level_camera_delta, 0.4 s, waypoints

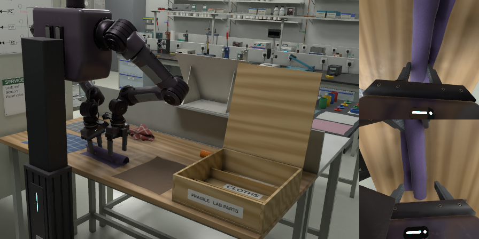R -258 636 1651, -1 100 -1, 57 2 82, 81. L -373 662 1731, 11 98 16, -57 20 -80, 42. Base. Camera 1544, 1 28 96, 100 -4 0

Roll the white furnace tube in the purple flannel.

R504501506478500515497 L498499497523499483499 B500500500
